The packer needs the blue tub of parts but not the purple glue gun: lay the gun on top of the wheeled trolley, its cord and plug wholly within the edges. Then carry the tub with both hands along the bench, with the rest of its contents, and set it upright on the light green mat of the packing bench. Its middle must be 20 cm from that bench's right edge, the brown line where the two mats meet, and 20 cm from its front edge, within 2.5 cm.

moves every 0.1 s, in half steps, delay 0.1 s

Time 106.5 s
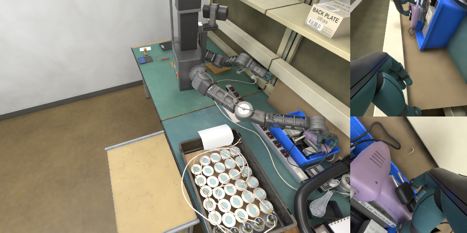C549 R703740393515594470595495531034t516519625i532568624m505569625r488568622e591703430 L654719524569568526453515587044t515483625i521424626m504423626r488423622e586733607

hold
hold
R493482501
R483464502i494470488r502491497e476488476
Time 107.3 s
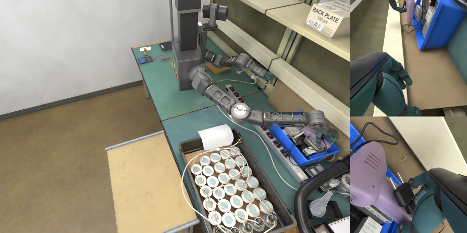C549 R697729394515594469595495531034t515518624i533567625m505569625r489569621e585700425 L654719524569568526453515587044t515483625i521424626m504423626r488423622e586733607

R449408516e457474469
R449408516t506555471i503471489
R451408517
R453410521t503557470i504465486m502481493r500494499
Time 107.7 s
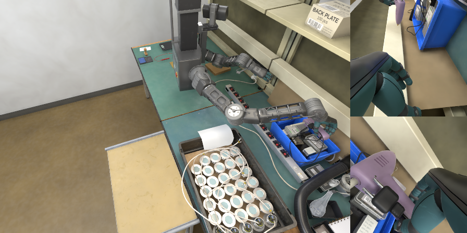C549 R686709398515594469595495531034t521520624i522571625m504567625r488565621e574695418 L654719524569568526453515587044t515483625i521424626m504423626r488423622e586733607

R455408522
R458406525
R458406525
R459406526i502464486m501480493r501493498
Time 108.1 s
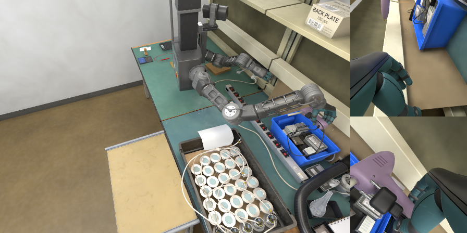C549 R678693402515594470595495531033t522520624i518570625m504567625r487563621e572692416 L654719524569568526453515587044t515483625i521424626m504423626r488423622e586733607

R461408527
R461408527
R462414525t501559468i500463484m501479491
R466422523
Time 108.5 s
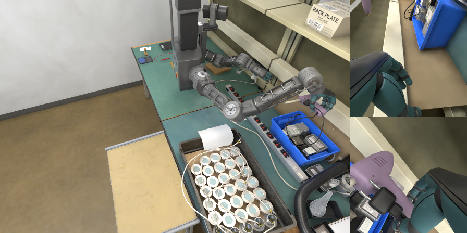C549 R670674407515594470595495531033t523520624i520570626m504566626r488563621e574688417 L654719524569568526453515587044t515483625i521424626m504423626r488423622e586733607

R472434519
R478448516
R488470510
R496488503
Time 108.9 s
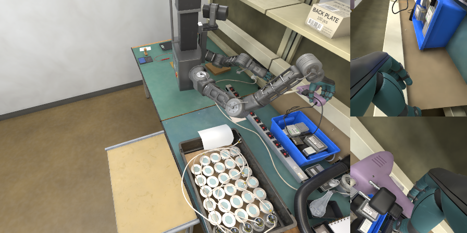C549 R665662411515594470595495532033t523520624i520570626m504566626r488563621e577685420 L654719524569568526453515587044t515483625i521424626m504423626r488423622e586733607

hold
hold
R500498500
hold
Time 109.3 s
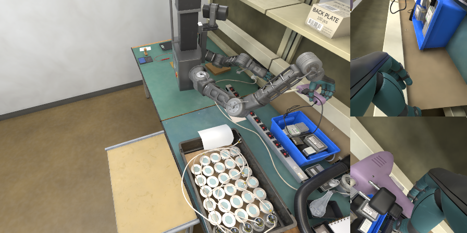C549 R664662411515594470595495531033t523520624i520570626m504566626r488563621e578684420 L654719524569568526453515587044t515483625i521424626m504423626r488423622e586733607

hold
hold
hold
hold
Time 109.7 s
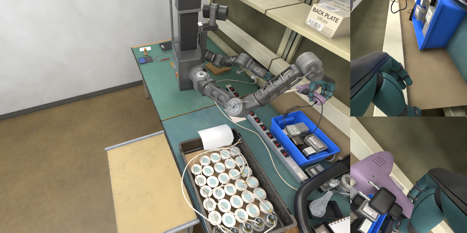C549 R664662411515594470595495532033t523520624i520570626m504566626r488563621e578684420 L654719524569568526453515587044t515483625i521424626m504423626r488423622e586733607

hold
hold
B499500497
B498500491
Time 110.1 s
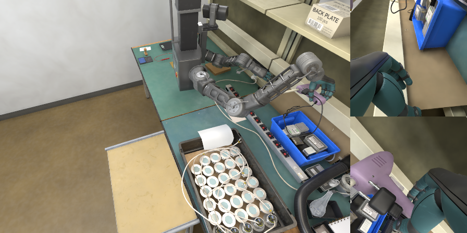C549 R664662411515594470595495531033t523520624i520570626m504566626r488563621e578684420 L654719524569568526453515587044t515483625i521424626m504423626r488423622e586733607

B497500481
B496499471
B495499460
B494499451
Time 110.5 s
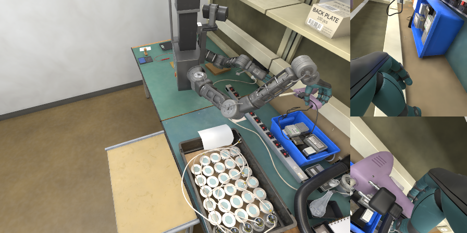C549 R655662402513594469597495526033t523520624i520570626m504566626r488563621e571684417 L651719515570568522458514590044t515483625i521424626m504423626r488423622e588733603

B492498443
B491497436
B490496429
B490496423
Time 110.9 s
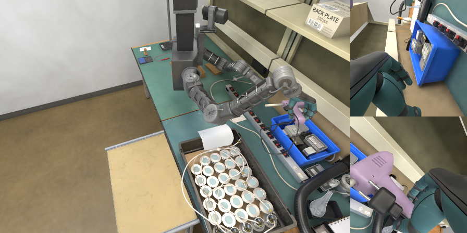C549 R621662377507594467600495507033t523520624i520570626m504566626r488563621e539684407 L638719489573568508476514596044t515483625i521424626m504423626r488423622e594733586

B489495419
B488494416
B488493414
B489492412
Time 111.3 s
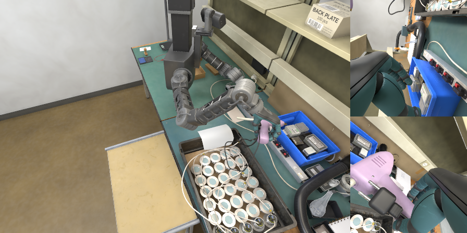C549 R580662357500594466599495487033t523520624i520570626m504566626r488563621e511684403 L620719463573568493496514599044t515483625i521424626m504423626r488423622e595733570

B490492412
B490491414
B491491417
B492491420
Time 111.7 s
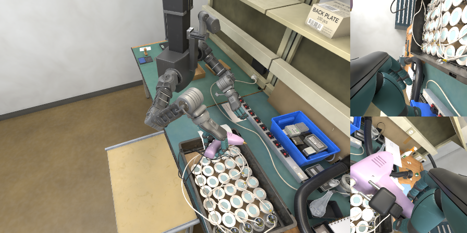C549 R527662343492594467593495463033t523520624i520570626m504566626r488563621e471684405 L591719436569568476520514597044t515483625i521424626m504423626r488423622e593733546

B493492425
B495492431
B496492438
B496493446
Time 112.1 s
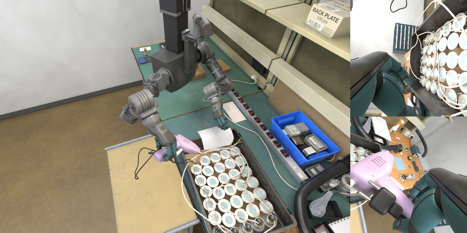C549 R481662341486594470583495445033t523520624i520570626m504566626r488563621e438684413 L563720419563568462539514591044t515483625i521424626m504423626r488423622e588733525

B497494455
B498495464
B498497473
B499498483
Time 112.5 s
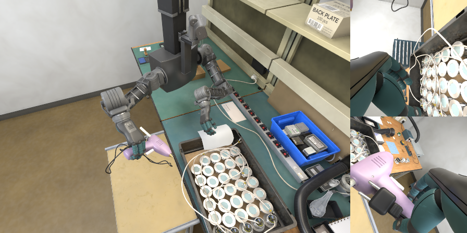C549 R454662343482594472576495435033t523520624i520570626m504566626r488563621e418684421 L545719411558568455550514585044t515483625i521424626m504423626r488423622e582733512

hold
hold
hold
hold
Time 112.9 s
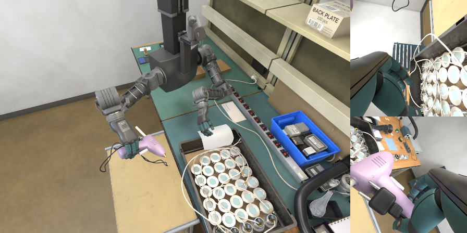C549 R450662344481594472575495434033t523520624i520570626m504566626r488563621e414684424 L542719409557568453552515584044t515483625i521424626m504423626r488423622e580733509

hold
hold
hold
hold
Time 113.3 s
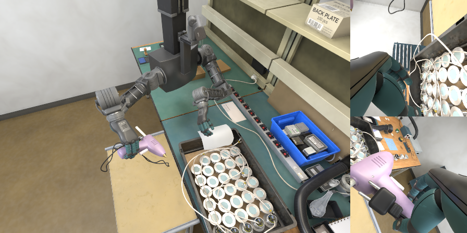C549 R450662344481594472575495434033t523520624i520570626m504566626r488563621e414684424 L542719409557568453552515584044t515483625i521424626m504423626r488423622e580733510

hold
hold
R499520506502506496500
R498544512503510495500
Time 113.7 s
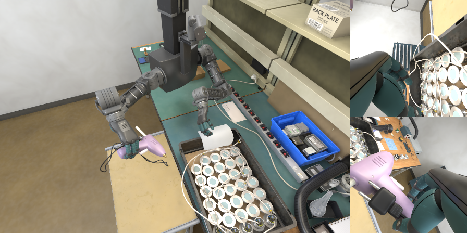C549 R450662344481594472575495434033t523520624i520570626m504566626r488563621e414684424 L542719409557568453552515584044t515483625i521424626m504423626r488423622e580733510

R496566521504516493500
R494572524505518491500
R495584527506520489500
R495592527506522488500
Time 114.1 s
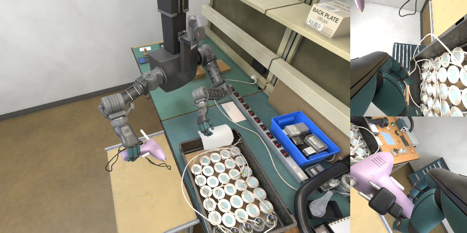C549 R449675348483596476566493425033t523520624i520570626m504566626r488563621e404688430 L542719410557568453552515584044t515483625i521424626m504423626r488423622e580733510

R494602529506522488500
R492606528505522487500
R492608528505522487500e447480572
R493608523506520489500
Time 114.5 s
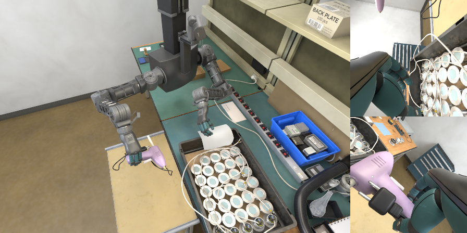C549 R448696354487597481553491416033t523520624i520570626m504566626r488563621e389686445 L542719410557568453552515584044t515483625i521424626m504423626r488423622e580733510

R493608521506516489500
R494610517505514491500
R492610516502514492500
R492610512501512494500
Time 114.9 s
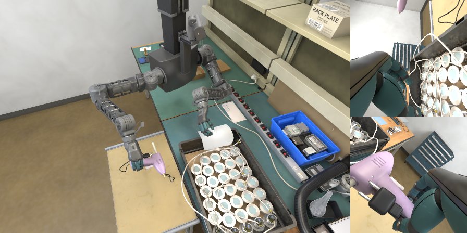C549 R447722359491599486541491409033t523520624i520570626m504566626r488563621e382682457 L542719410557568453552515584044t515483625i521424626m504423626r488423622e580733510

R493610510503510495500
R495610506503506495500
R494610503502504496500
R493608501
